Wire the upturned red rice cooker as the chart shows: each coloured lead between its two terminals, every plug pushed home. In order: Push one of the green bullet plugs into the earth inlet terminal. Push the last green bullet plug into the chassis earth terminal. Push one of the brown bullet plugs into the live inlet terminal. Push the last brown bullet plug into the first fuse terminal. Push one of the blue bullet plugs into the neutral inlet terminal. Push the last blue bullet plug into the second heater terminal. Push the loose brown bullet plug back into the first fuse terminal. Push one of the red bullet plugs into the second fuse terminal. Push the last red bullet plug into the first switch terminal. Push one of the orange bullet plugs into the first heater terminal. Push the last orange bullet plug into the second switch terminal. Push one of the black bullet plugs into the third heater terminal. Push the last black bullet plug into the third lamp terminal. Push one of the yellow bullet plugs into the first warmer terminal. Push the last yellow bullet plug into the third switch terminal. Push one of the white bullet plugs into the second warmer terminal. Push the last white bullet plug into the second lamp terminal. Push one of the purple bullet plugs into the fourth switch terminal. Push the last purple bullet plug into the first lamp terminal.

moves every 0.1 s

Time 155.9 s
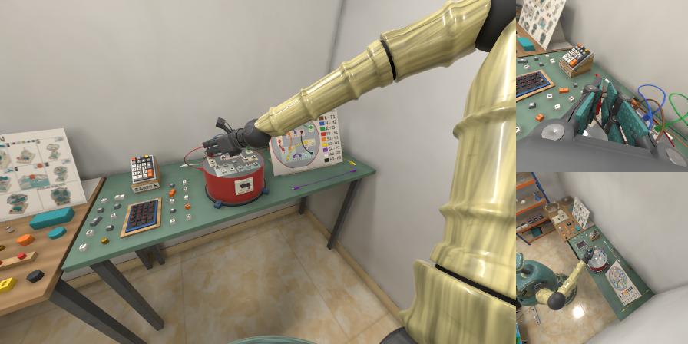C534 R450570398421541546550500587010e589483329 E482534

hold
hold
hold
hold
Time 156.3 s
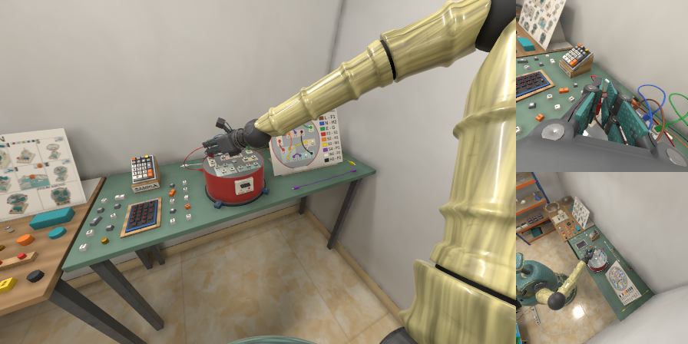C534 R450570398421541546550500587010e589483329 E482534

hold
hold
hold
hold
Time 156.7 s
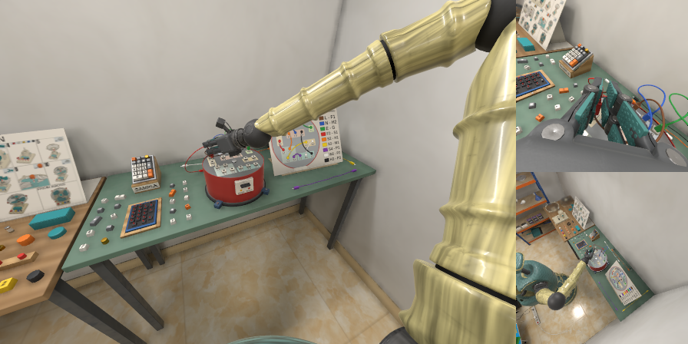C534 R450570398421541546550500587010e589483329 E482534

hold
hold
hold
hold
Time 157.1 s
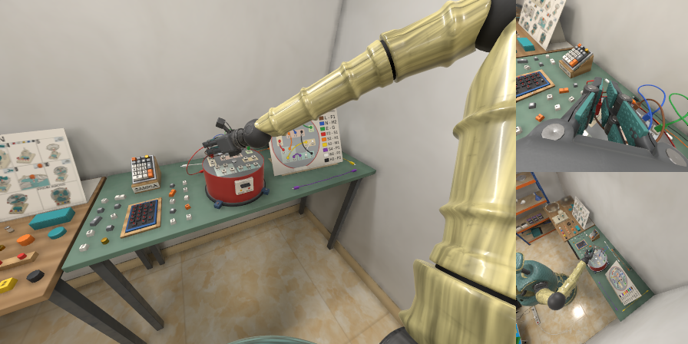C534 R450570398421541546550500587010e589483329 E482534

hold
hold
hold
hold
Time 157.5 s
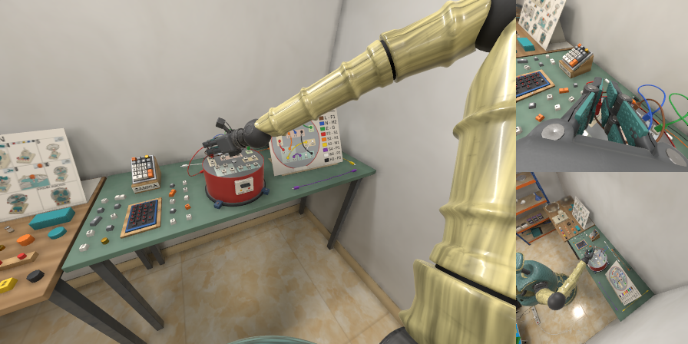C534 R450570398421541546550500587010e589483329 E482534

hold
hold
hold
hold
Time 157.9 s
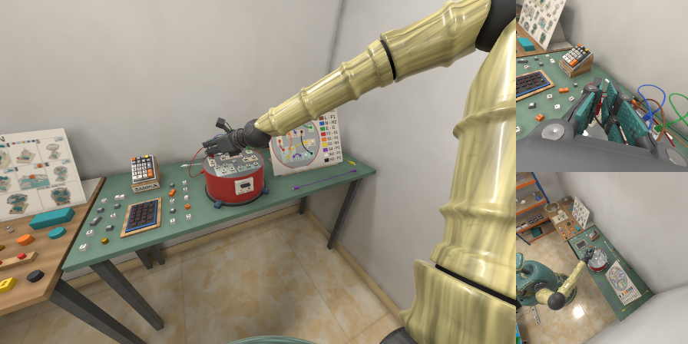C534 R450570398421541546550500587010e589483329 E482534

hold
hold
hold
R495505504
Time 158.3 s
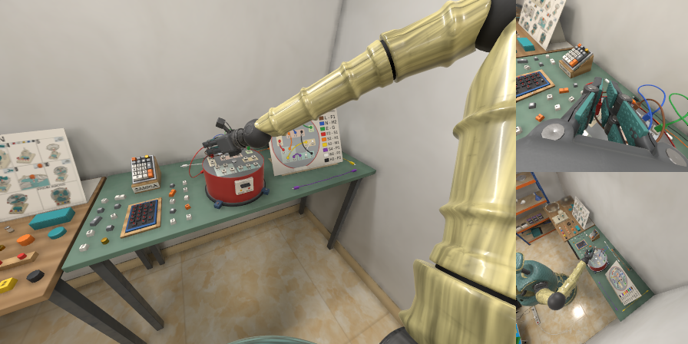C534 R450570398421541546550500587010e589483329 E482534

R491511507
R492513506
R498510501
R503503498
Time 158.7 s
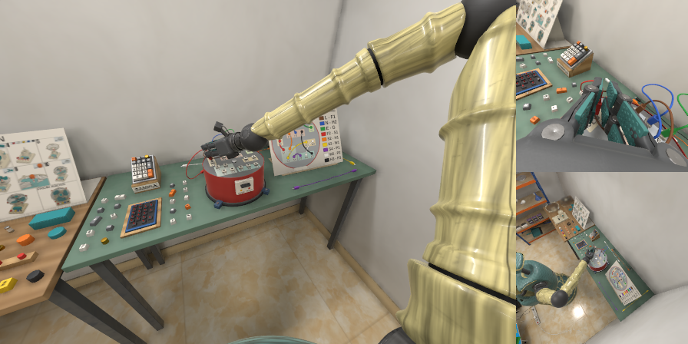C534 R448574400421541546550500587010e587486333 E482534

R505502497
R506503496
R506503495
R505504496
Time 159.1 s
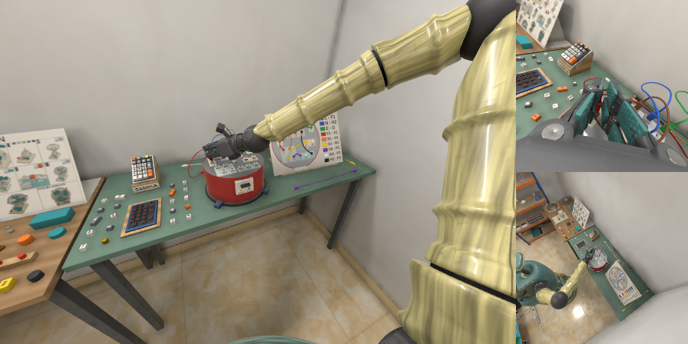C534 R450574399421540546550500587011e589486333 E482534

R505505497499500499494
R503507498499500499495
R501508499499500499495
R500509499
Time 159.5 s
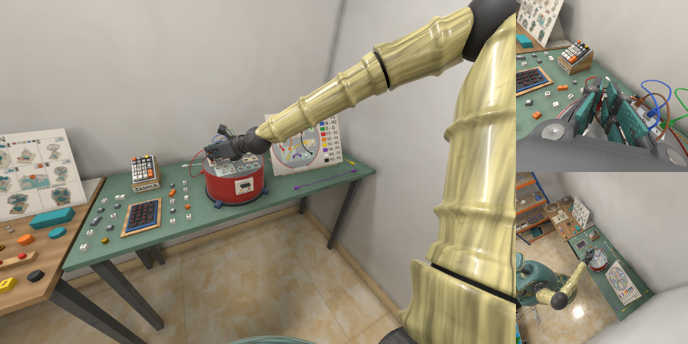C534 R451575398421540546550499587010e590487333 E482534

R499509500
R499508500
hold
R500505500
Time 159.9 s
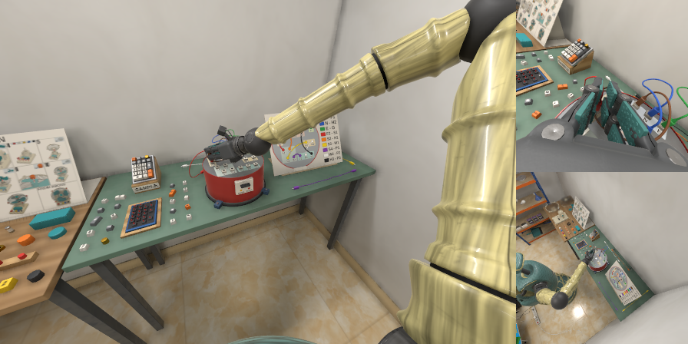C534 R451576398421540546550499587010e589487334 E482534

R500502500
hold
hold
R500500500500500500500
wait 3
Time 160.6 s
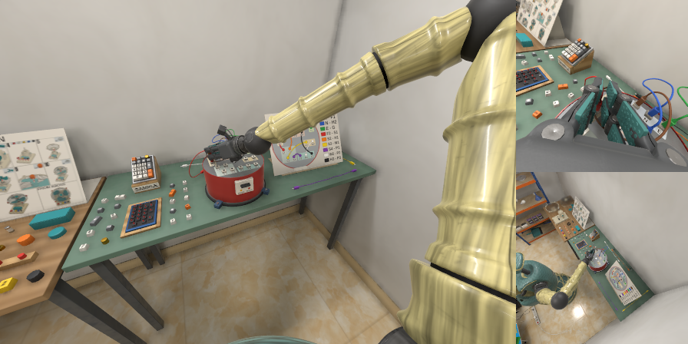C534 R451576398421541546550500587010e589487333 E482534

R500500500500500500510
R500500500500500500507
hold
hold
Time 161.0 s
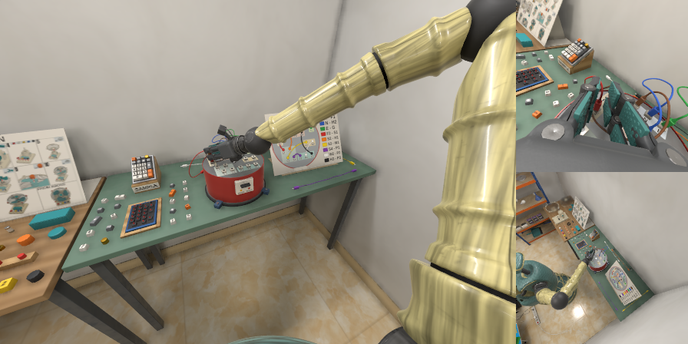C534 R451576398421541546550500587017e589487333 E482534

R503497497
R512488491500499500500
R519477487500495500500
R519466488500488500500
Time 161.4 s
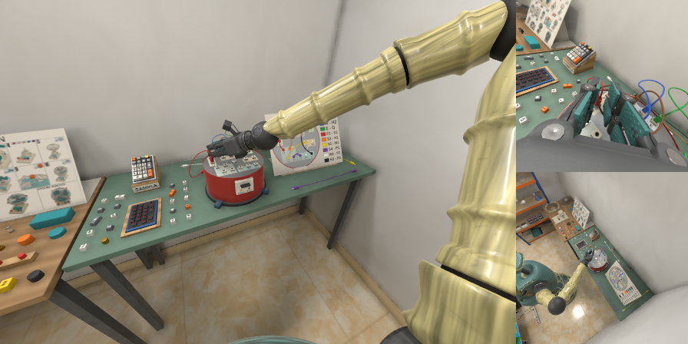C534 R456569395419541541545500589017e597486329 E482534

R515460492500483500500
R503457505500480500500
R488456516500478500523
R477468528500478500500e496546543
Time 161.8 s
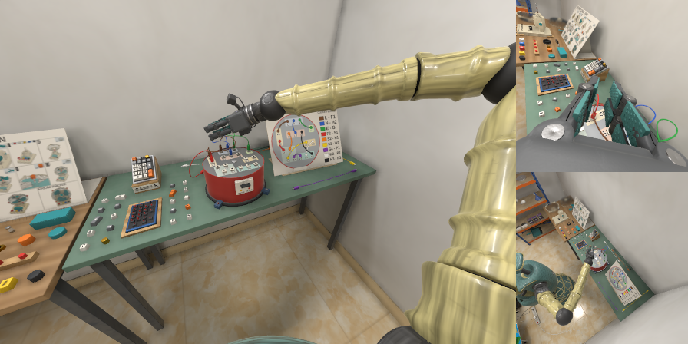C534 R455551397411542516518500598031e614504334 E482534

R472480532500479500500e475532543
R467489534500480501500e459522542
R462496537500479501500e448522543
R461503536500479497500e436516540
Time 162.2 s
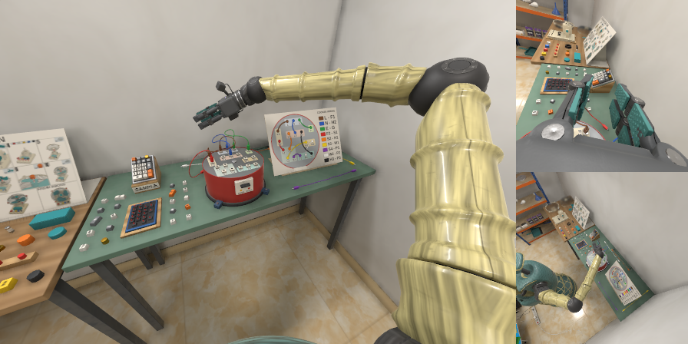C534 R441547412410543488487500599040e597514352 E482534

R464510531502482488500e427501528
R466514524505484482500e420492519
R468521520507484479500
R473529518508484478500
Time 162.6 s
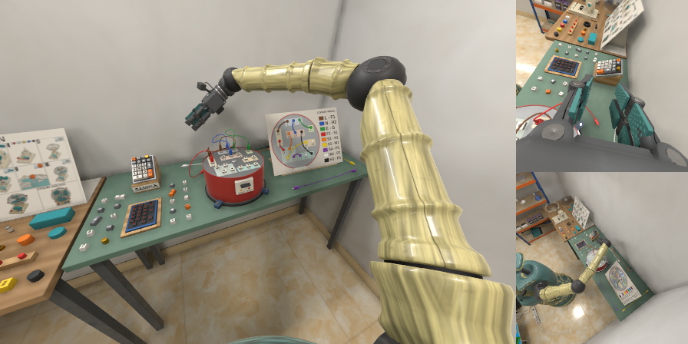C534 R428555423430566472462500593040e565513361 E482534

R479536514509484479500
R483539508511484479500
R488542504512484480500
R491544501513484480500
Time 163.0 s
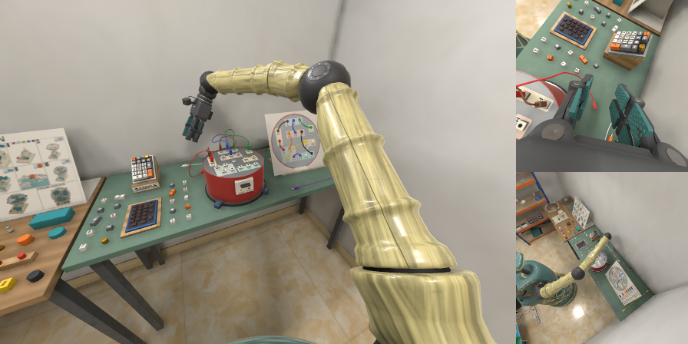C534 R422572426460587470441500581040e536515362 E482534

R495545499515484481500
R497545497516484482500
R499545496517484483500
R500543496517485485500
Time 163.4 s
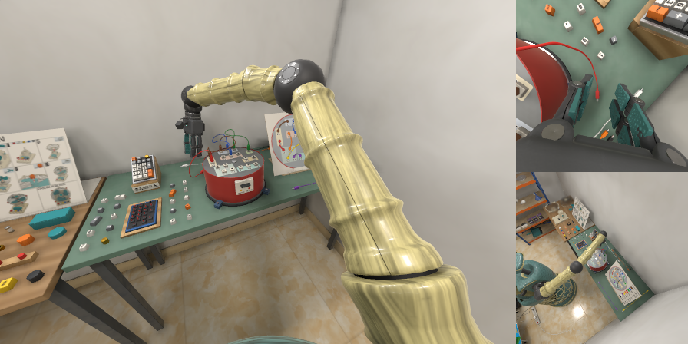C534 R420591425488598486423500564040e521514359 E482534

R500540496516486487500
R500533497512489490500
R500527498507494495500
R501518500
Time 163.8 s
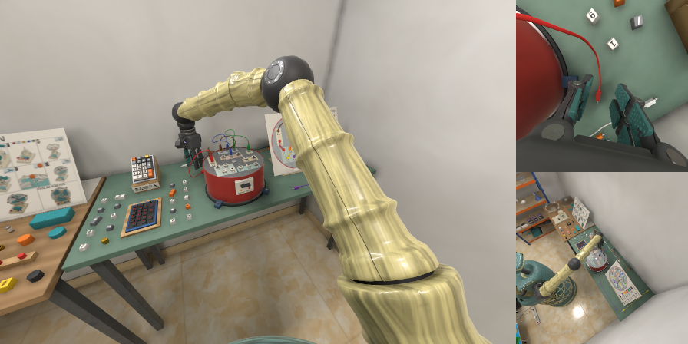C534 R421605424500600499416500554040e514513356 E482534

R501508500
hold
R499500499
hold
hold
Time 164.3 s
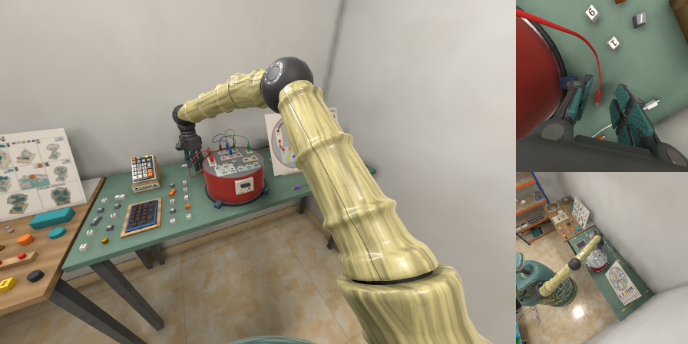C534 R420606424500600500416500554040e513513356 E482534

hold
R501500500
hold
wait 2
R500501499500499499500
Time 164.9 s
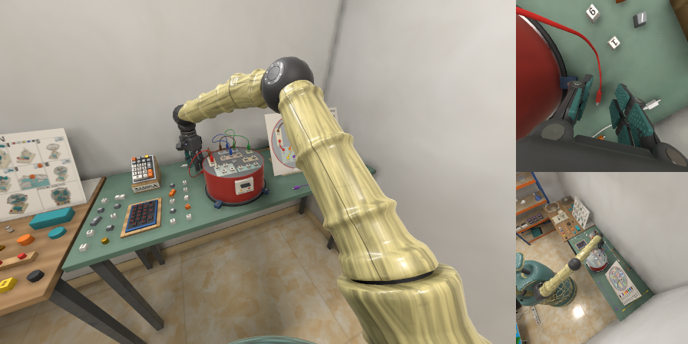C534 R421606424500600500416500554040e514513356 E482534

R501503499500496499500
R501505499500494500500e505504504
R501506500500493500500
R501506499500493500500
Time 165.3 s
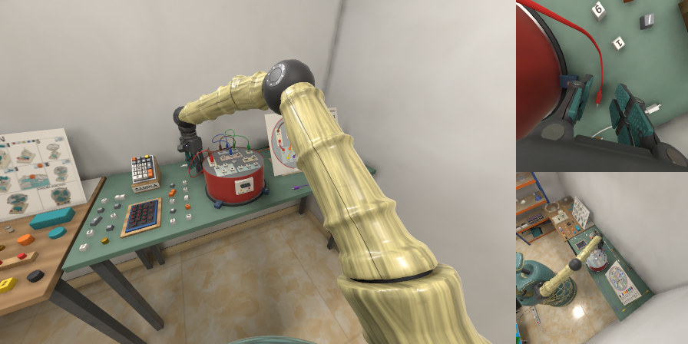C534 R421608424501600500412501547040e514515357 E482534

R500506498500495500481
R501505499
R501506500
R500506500
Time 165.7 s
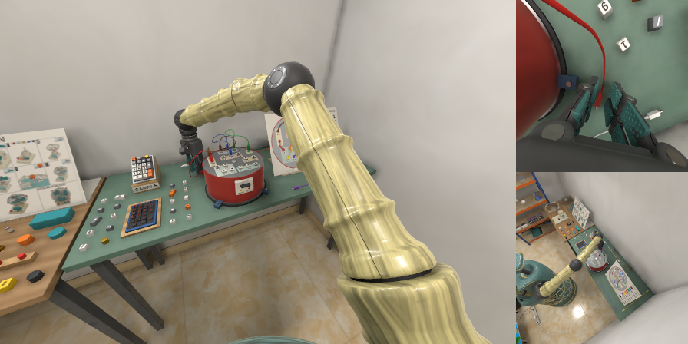C534 R421610423501600500410501543021e515516358 E482534

R499505500
R499505500
R500505500
R500505500
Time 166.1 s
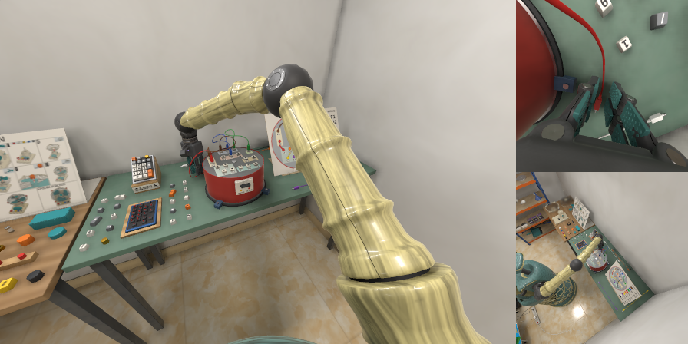C534 R421613423501600500410501543021e515517358 E482534

R500505500
R500506500
R500506499
R500505499
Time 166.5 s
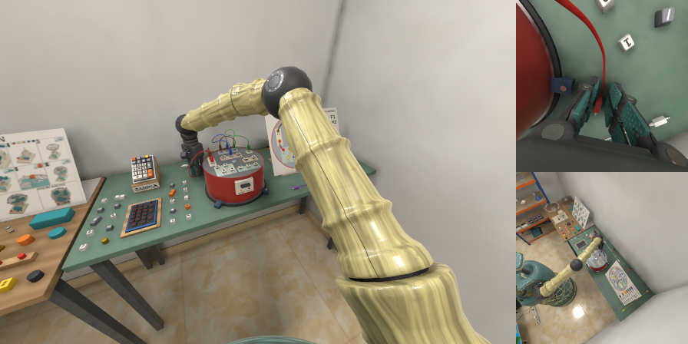C534 R421615423501600500410501543021e514518359 E482534

R500504500
R500503500
R500502500
R500502500
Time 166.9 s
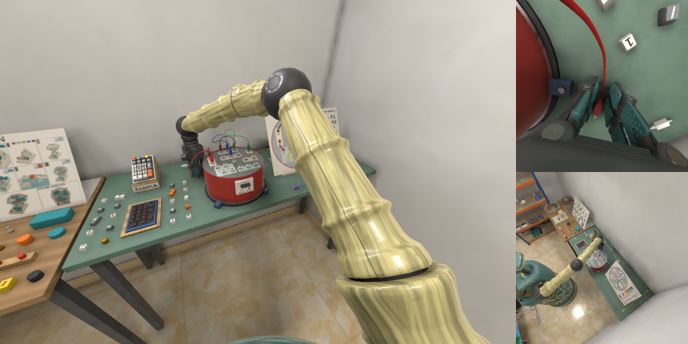C534 R421617423501600500410501543021e514518359 E482534

R499502500
R500500500
hold
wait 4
R499500499500500500487
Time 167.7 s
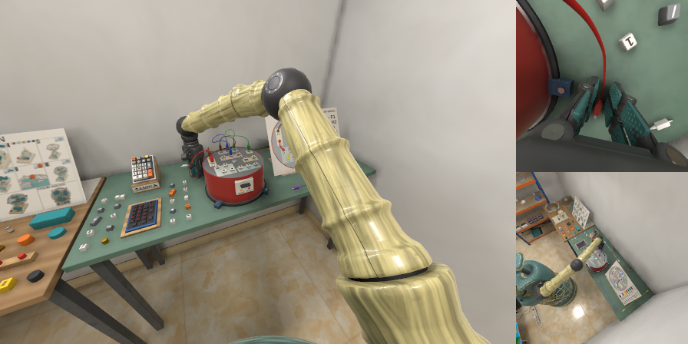C534 R421617423500600500410500543021e514518359 E482534

hold
hold
R500499500
hold
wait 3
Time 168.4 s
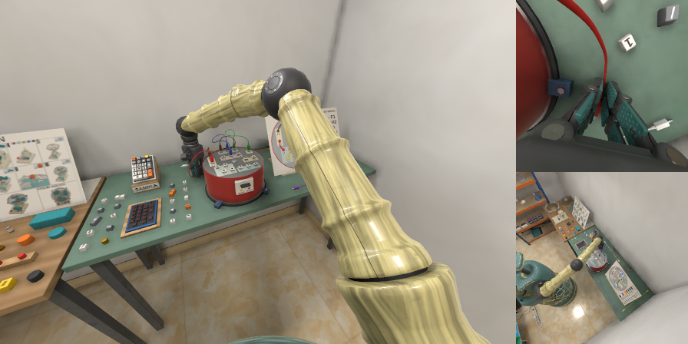C534 R421617423500600500410500543010e514518359 E482534

R500484500
R500466500498503501500
R501450500493512505500
R502443501489520508500
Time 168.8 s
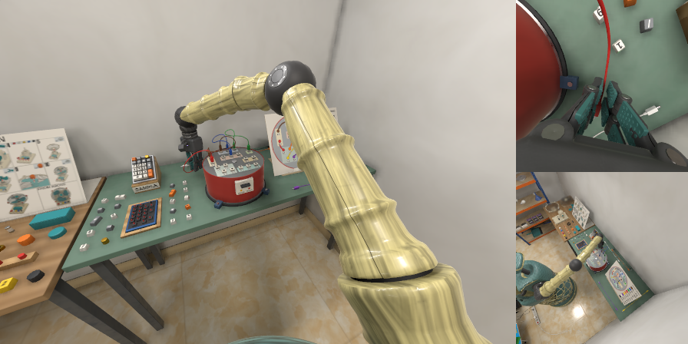C534 R421604423497600496414500550010e517514358 E482534

R504441502487524510500
R505439500487525512500
R506440499488525513500
R508440499489525514500e540485497
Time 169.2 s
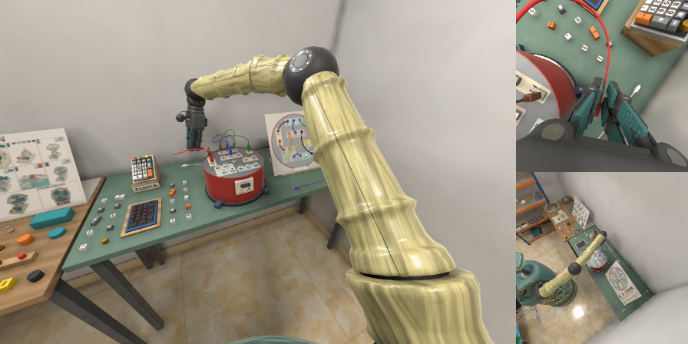C534 R423579423477596482437499578010e528508357 E482534

R511441497490525515500
R515442495491525516500
R519444491493524517500
R525449487495524518500
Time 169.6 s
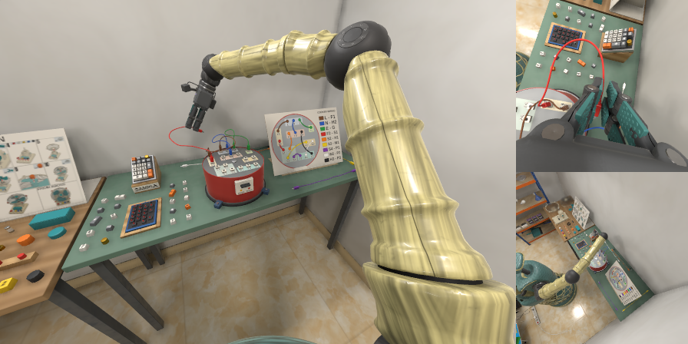C534 R429554421449585484469499595010e549498352 E482534

R533464478497525518500
R539482469498525518500
R536503462500524517500
R531519459501523517500
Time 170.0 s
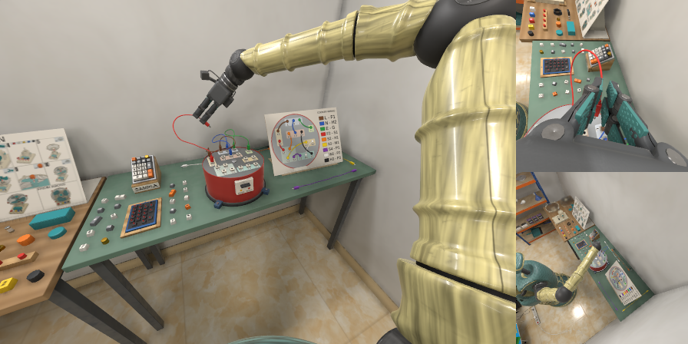C534 R444545410427568505506499600010e583488337 E482534

R525528459503522516500
R523531461504522515500
R518534468504521513500
R512537477505519511500
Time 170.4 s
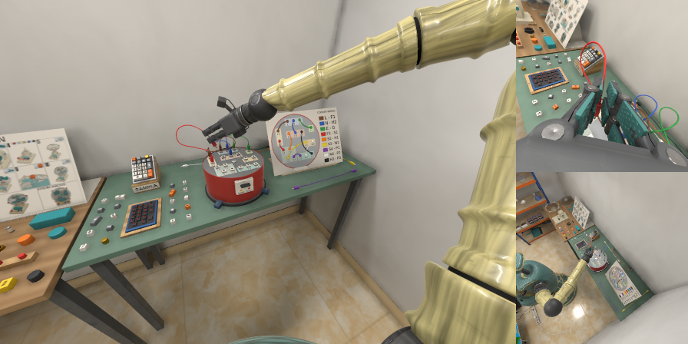C534 R454558394419548534538500592010e598482323 E482534

R507535487504513508500
R504527494502506504500
R502516499
hold
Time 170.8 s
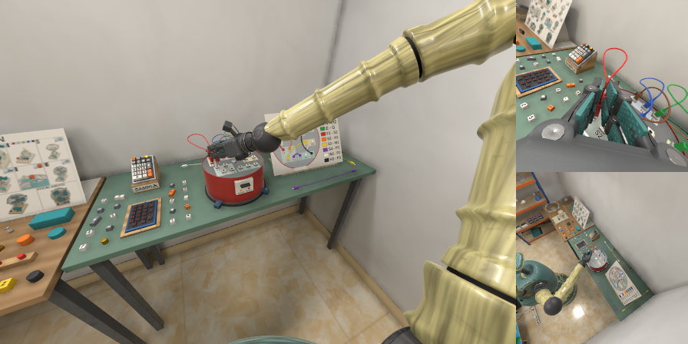C534 R457570390421541545550500587010e596482324 E482534

R498500500500500499500
R499499500
hold
hold
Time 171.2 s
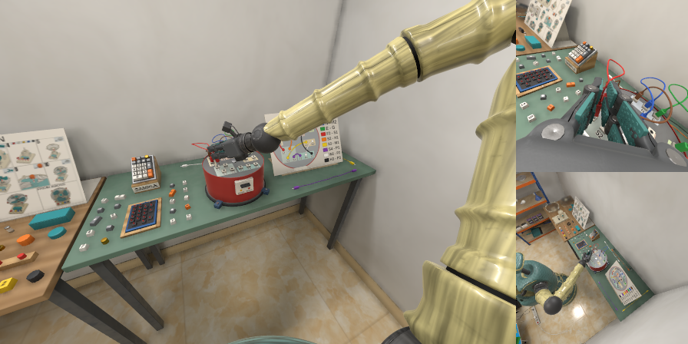C534 R457570390421541545550500587010e595482324 E482534

hold
hold
R495505504
R490509507
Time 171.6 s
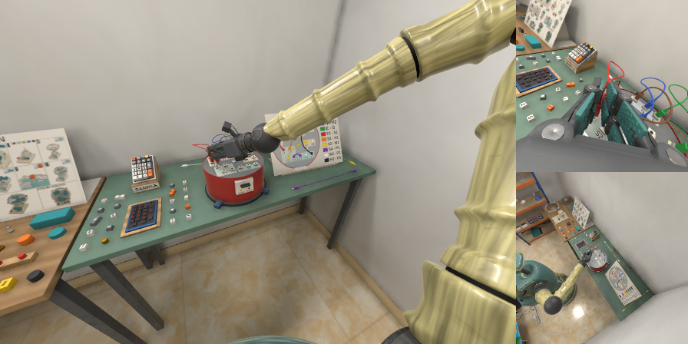C534 R456571391421541545550500587010e594482325 E482534

R492511505
R498509500
R503504497
R505502497500500500500
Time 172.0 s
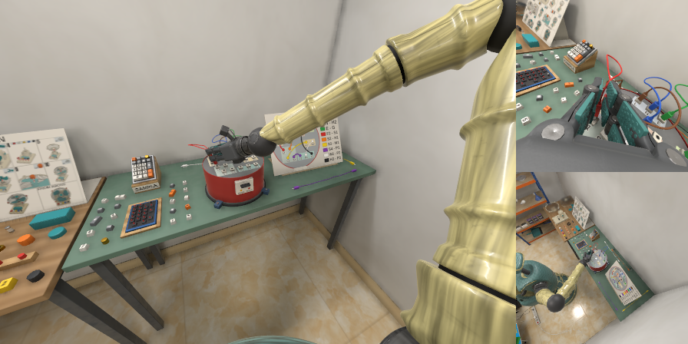C534 R454574392421541545550499587010e592484328 E482534

R506502496
R507503495
R507505495
R506506496499500499495
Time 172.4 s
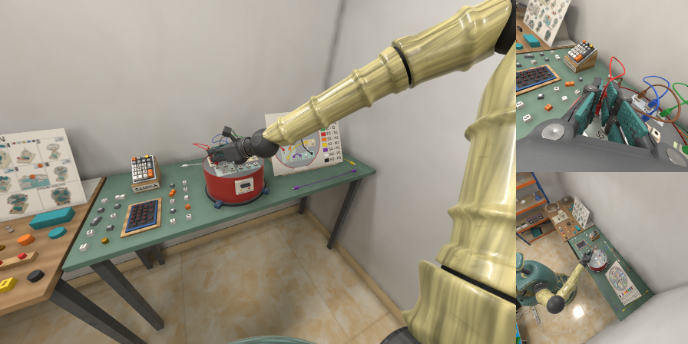C534 R456574391420540546550499587011e595484327 E482534

R504507497
R502508499
R501509499
R500510500
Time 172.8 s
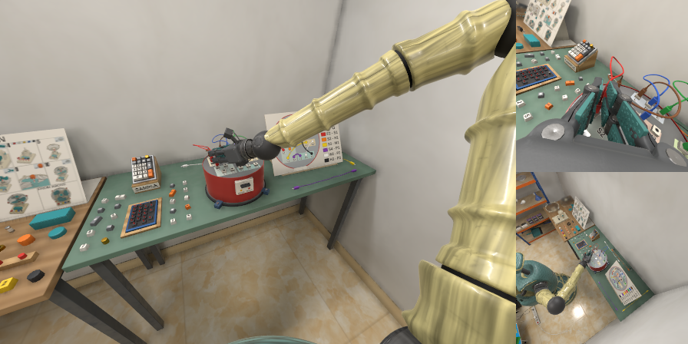C534 R457575391420539546550499587010e596485328 E482534

R500509500
hold
R500505500
R500502500
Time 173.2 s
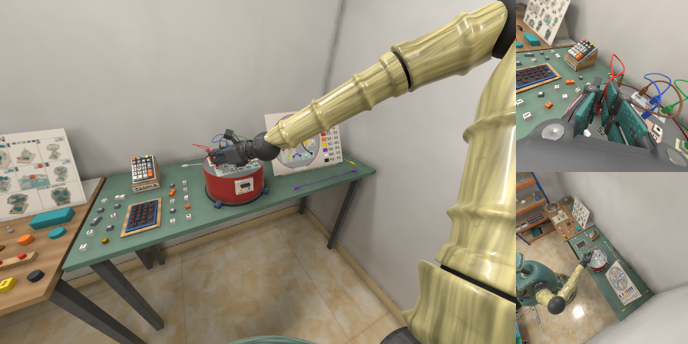C534 R457576390420540546550499587010e596486329 E482534

hold
hold
R500500500500500500500
hold
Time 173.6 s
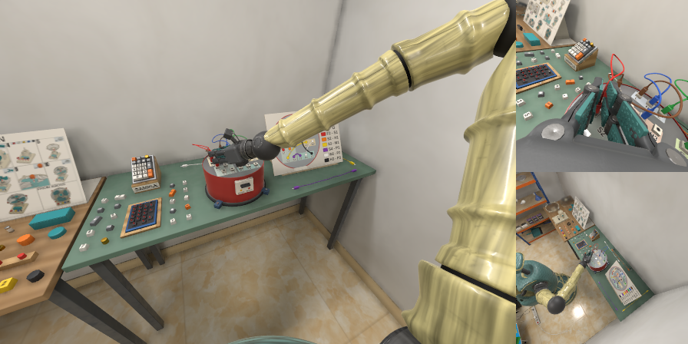C534 R457576390420540546549500587010e595485328 E482534

hold
hold
R500500500500500500510
R500500500500500500507
hold
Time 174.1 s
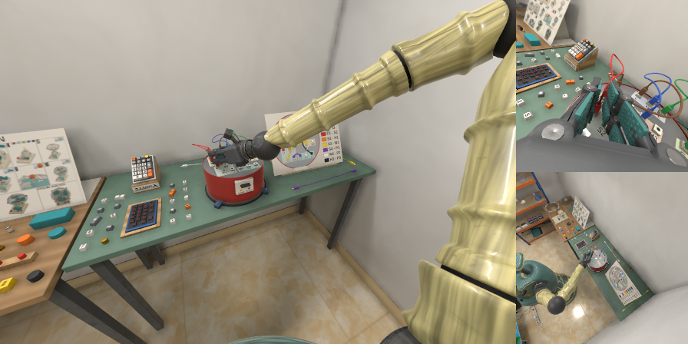C534 R457576390420540545550500587018e596485328 E482534

hold
R503498497
R513493491500500499500
R525486484
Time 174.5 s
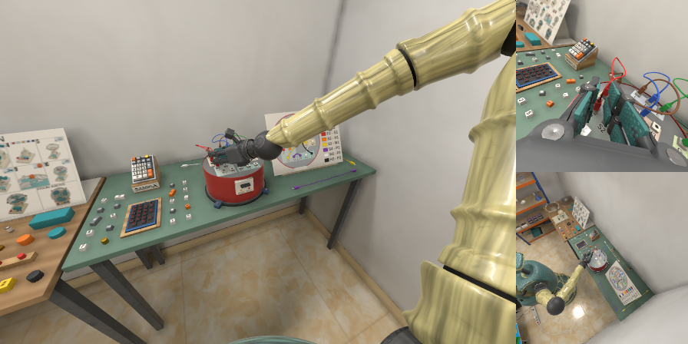C534 R459575389421541545549499587017e598484325 E482534

R534478479
R533472480
R525467485
R515467490
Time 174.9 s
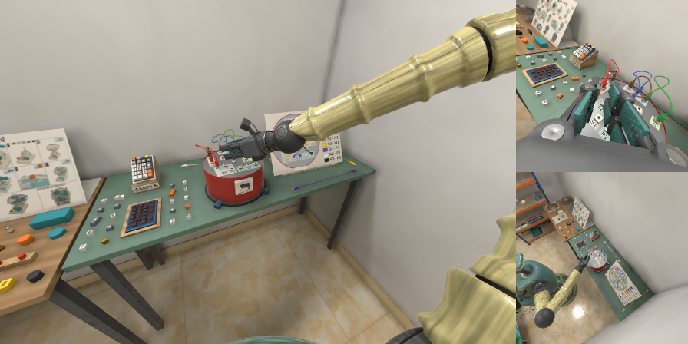C534 R473563381421540546549499587017e612481309 E482534

R508473495
R504482498
R501491500
R500497500
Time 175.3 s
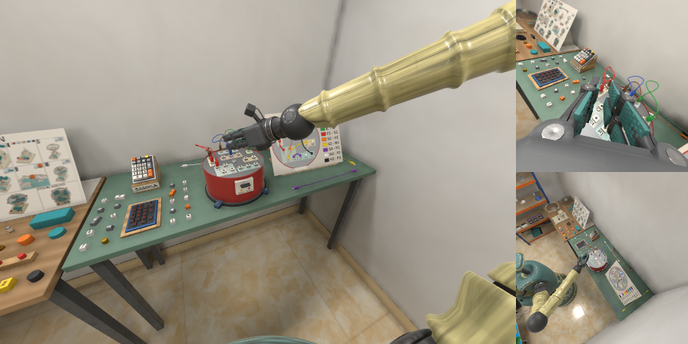C534 R475555380421541546550499587017e615478301 E482534

hold
hold
hold
Re503504502
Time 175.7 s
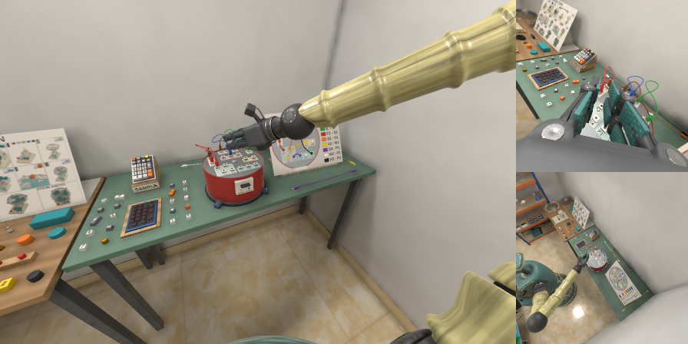C534 R475555380421541546549499587017e615478301 E482534

Re506506504
Re506507505
Re506506505
Re506506504
